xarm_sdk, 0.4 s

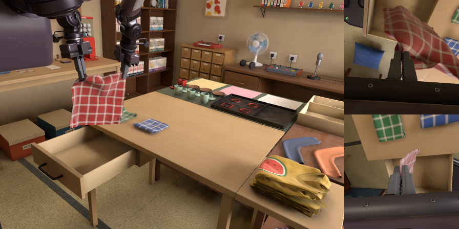R 539 89 1048, 7 30 -95, -10 -95 -30, 2. L 359 125 1072, 6 -17 -98, 98 21 3, 3. Base. Camera -197 -714 1332, 75 54 -39, 60 -80 6
right.set_servo_cartesian([539.1, 89.5, 1048.3, -162.2, -2.1, -6.8])
right.set_gripper_position(15)
left.set_servo_cartesian([358.7, 124.6, 1071.8, 178.4, 10.0, 101.7])
left.set_gripper_position(20)
base.move(0.0, 0.0, 0.0)

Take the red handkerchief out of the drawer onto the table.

right.set_servo_cartesian([541.7, 111.7, 1065.8, -164.0, -7.9, -3.8])
right.set_gripper_position(0)
left.set_servo_cartesian([358.8, 124.7, 1071.5, 177.1, 10.4, 98.6])
left.set_gripper_position(0)
